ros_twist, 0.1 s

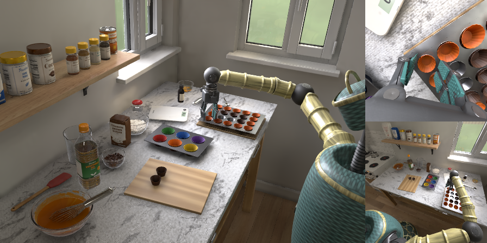R 820 -349 60, 0 0 -100, -63 -77 0, 52. Base. Camera 18 1096 913, 49 -73 -48, -82 -57 4

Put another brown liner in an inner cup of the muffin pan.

twist: {linear: {x: 0.001, y: 0.026, z: 0.057}, angular: {x: 0.00, y: 0.00, z: 0.00}}
gripper: {position: 0.052}
cmd_vel: {linear: {x: 0.000, y: 0.000}, angular: {z: 0.00}}
